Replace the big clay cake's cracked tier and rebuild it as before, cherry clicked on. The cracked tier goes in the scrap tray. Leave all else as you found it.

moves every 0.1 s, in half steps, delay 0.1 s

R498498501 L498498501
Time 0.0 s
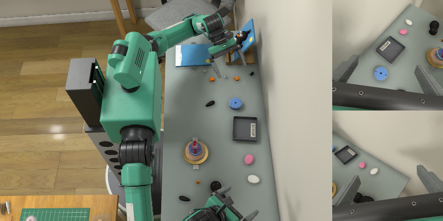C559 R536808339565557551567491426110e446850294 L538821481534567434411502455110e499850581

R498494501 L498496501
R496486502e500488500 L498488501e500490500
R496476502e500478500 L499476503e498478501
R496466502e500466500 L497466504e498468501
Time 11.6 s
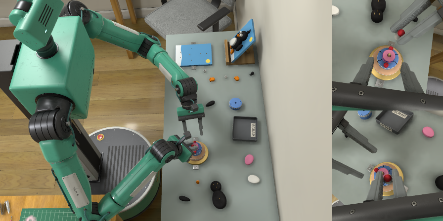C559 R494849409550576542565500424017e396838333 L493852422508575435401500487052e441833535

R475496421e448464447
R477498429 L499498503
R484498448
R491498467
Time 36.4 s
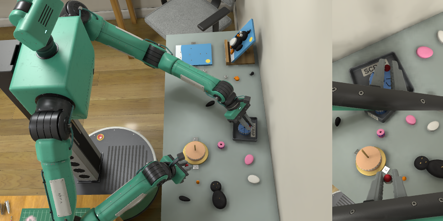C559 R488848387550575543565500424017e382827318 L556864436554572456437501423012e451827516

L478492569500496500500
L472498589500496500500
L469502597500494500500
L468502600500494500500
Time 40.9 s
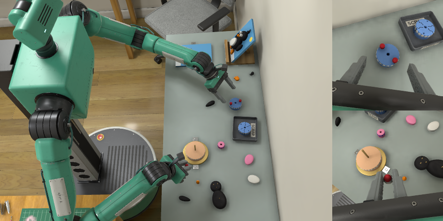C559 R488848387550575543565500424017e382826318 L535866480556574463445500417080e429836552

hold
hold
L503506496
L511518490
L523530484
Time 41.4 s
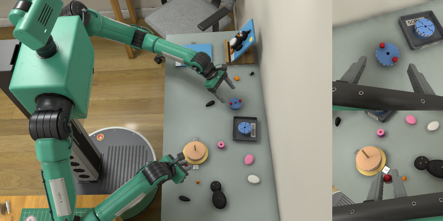C559 R488848387550575543565500424017e382826318 L535866480556574463445500417080e428836552

L531540481
L526538481
L520530486
L514520491
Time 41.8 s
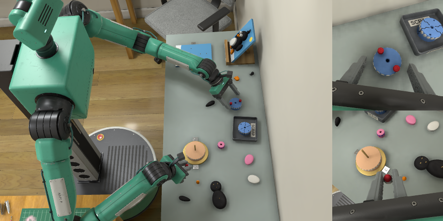C559 R488848387550576542565500424017e382826318 L542875475556574463445500417080e432837546

L510512493
L505504496
L500500500
hold
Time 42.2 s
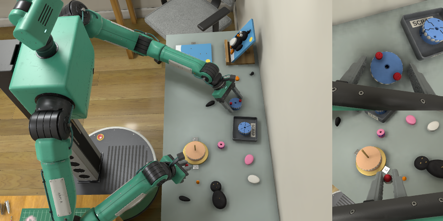C559 R488848387550575543565500424017e382826318 L544878473556574462445500417080e434837543

L497498504500500500474
hold
L498498501
hold
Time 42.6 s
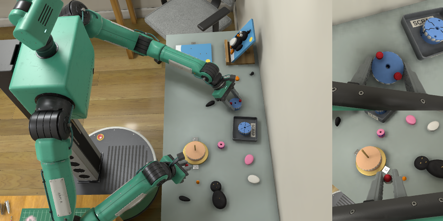C559 R488848387550575543565500424017e382826318 L544878474556574463445500417057e434837543

hold
hold
L498488501
L498476501500502500500
L498466501500510500500
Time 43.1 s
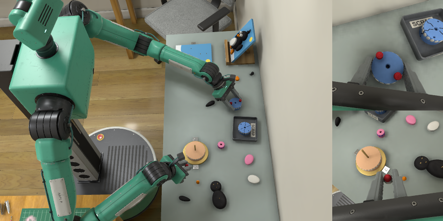C559 R488848387550575543565500424017e382826318 L544877473556574463444500417057e434836543

L498460501500520500500
L497452499500530500500
L497446499500534500500
L493446495500536500500
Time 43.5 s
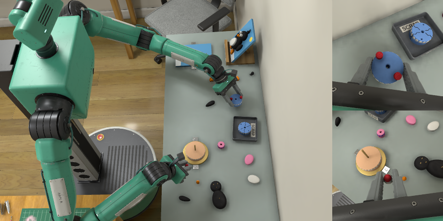C559 R488848387550575543565500424017e382826318 L544869473550574456434500425057e437832547

L488450490500538500500
L481460480498538501500
L476468474498538501500
L471478467500538500500
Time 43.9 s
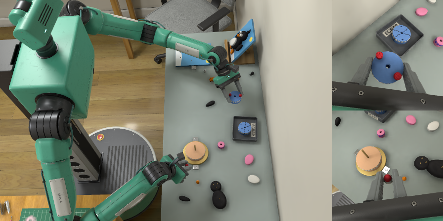C559 R488848387550575543565500424017e382826318 L542859471536574443416500446057e443825551

L467484460499536498500
L463490456499536498500
L462490454500536500500e516498470
L463492456500536500500
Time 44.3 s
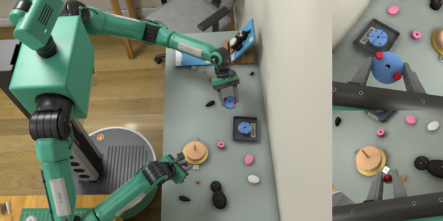C559 R488848387550575542565500424017e382826318 L534856461517574435403501476057e446823548

L462492454500538500500
L460492455500538500500
L461490457500536500500
L461492457500536500500
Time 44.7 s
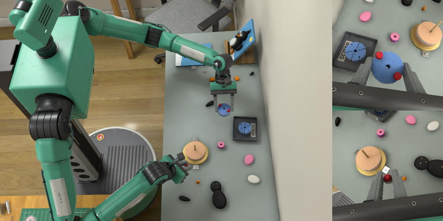C559 R488848387550575542565500424017e382827318 L527854452500574433400500500057e450822542

L463492456500536500500
L460492455500538500500
L460492455500538500500
L462490458500536500500
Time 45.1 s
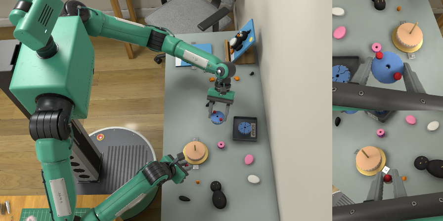C559 R488848387550575542565500424017e382827318 L518853441479574436405500531057e455819534

L461490457500536500500
L462490458500536500500
L461492457500536500500
L463494460500536500500
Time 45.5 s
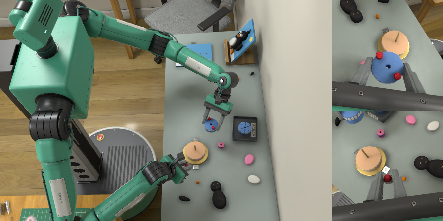C559 R488848387550575542565500424017e382827318 L510851431462574445417500556057e459815523

L466498466500532500500
L475502476500524500500
L483504488500514500500
L489502496500506500500
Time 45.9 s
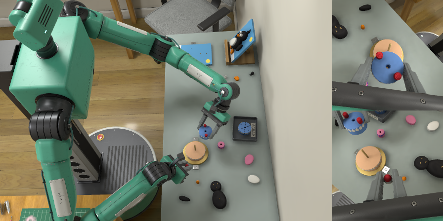C559 R488848387550575543565500424017e382827318 L504852424451574454431500573057e462812513

hold
hold
hold
L489500492
L478502482
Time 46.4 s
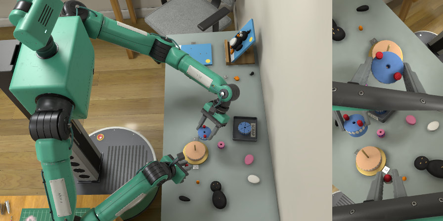C559 R488848387550575543565500424017e382827318 L504852424450574455432500574057e462812512

L461504470
L452504461e483524484
L457502465
L471502476
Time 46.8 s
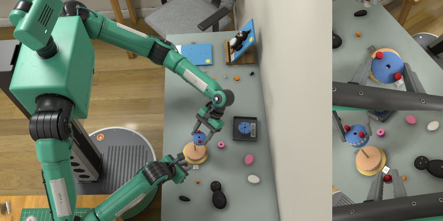C559 R488848387550575543565500424017e382827318 L498853418451574455432500574057e459815510

L484506490
L493510499
L498516501
L498522501
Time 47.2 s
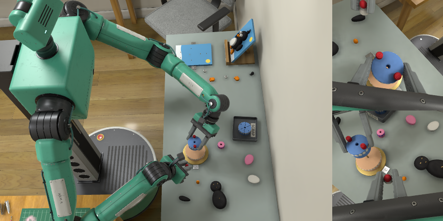C559 R488848387550575543565500424017e382827318 L492855414451574455432500574057e458817509

L498532501
L499542503
L499544503
L499538503
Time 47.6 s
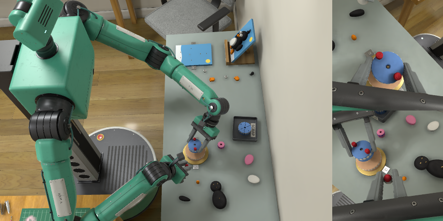C559 R488848387550575543565500424017e382827318 L492862414450574455432500574057e457819507

L499528503
L499518503
L499508503
hold
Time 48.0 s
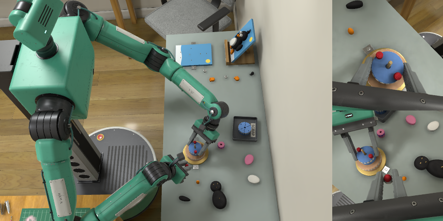C559 R488848387550575543565500424017e382827318 L492869414450574455432500574057e455820506

hold
L499500503499500498515
hold
hold
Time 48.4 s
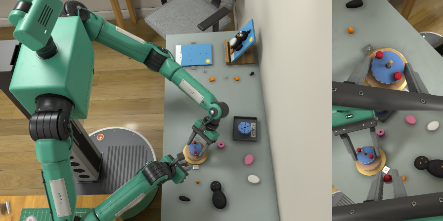C559 R488848387550575543565500424017e382827318 L493870414450574455432500574072e455820506

hold
L501492506
L508480512
L519468520
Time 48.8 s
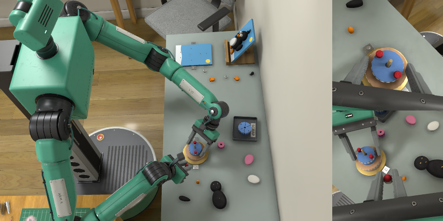C559 R488848387550575543565500424017e382827318 L493869414451574455432500574072e456820506

L524458526
L524458526500496500500
L518468518500490500500
L515476517500482500500
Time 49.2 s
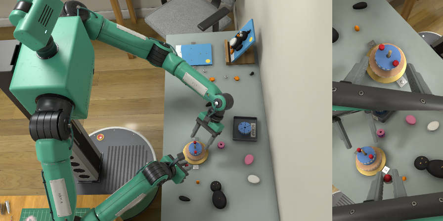C559 R488848387550575543565500424017e382827318 L498861419452574454431500572072e458817510

L520476519500472500500
L529484524500466500480e489514532
L536496525500462500500
L539504526500462500500
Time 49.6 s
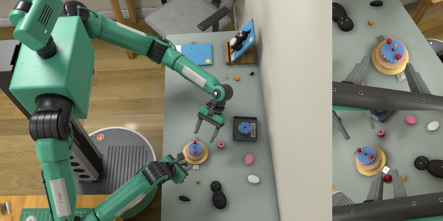C559 R488848387550575543565500424017e382827318 L503857422461574446419500558069e457819517

L540508527500462500500
L543510528502462499500
L542508526502462499500
L537510522500462500500
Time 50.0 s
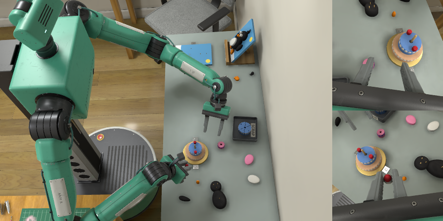C559 R488848387550575543565500424017e382826318 L514859428481575437404500529052e454821524

L532516516500462500500
L525522506500462500500
L515526495500464500500
L509526491499470498500
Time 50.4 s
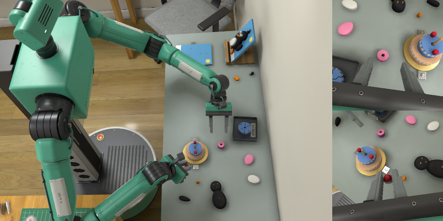C559 R488848387550575543565500424017e382826318 L520864430499575434400499500052e451824528

L505518491501480497500
L500512496502488499500
L499502498500496500500
hold
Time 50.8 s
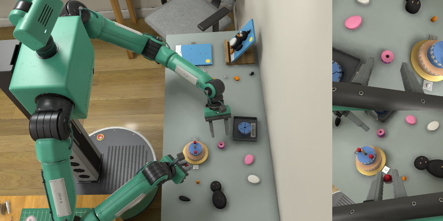C559 R488848387550575543565500424017e382826318 L522868429508576435401500487052e448828528

hold
hold
L498510492
L499524480
L499534471
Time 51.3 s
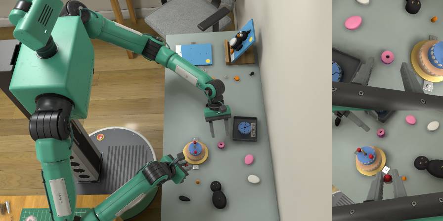C559 R488848387550575543565500424017e382826318 L522869428508575435401500487052e448828527

L501536470e499506456
L501530475
L499520485
L499508494
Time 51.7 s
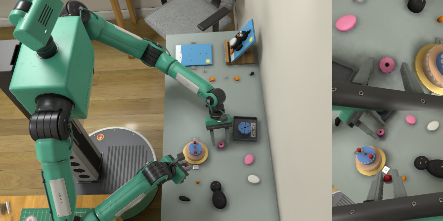C559 R488848387550575543565500424017e382826318 L522876421508575435401500487052e448829519

hold
hold
L499498503500500500476
hold
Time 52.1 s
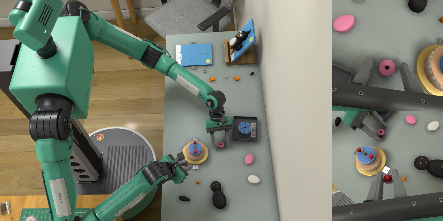C559 R488848387550575543565500424017e382827318 L522878420508575435401500487052e448829518

hold
hold
L496496502
hold
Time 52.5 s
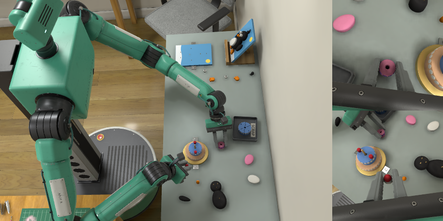C559 R488848387550575543565500424017e382827318 L523878420508575435401500487030e448829518

hold
hold
L498486501
L498470501
L499450503
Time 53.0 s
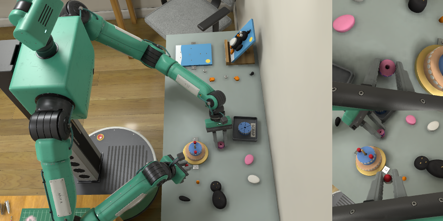C559 R488848387550575543565500424017e382827318 L522877420508575435401500487030e448829518

L497432504
L495418503
L486414503
L466428503e502498521
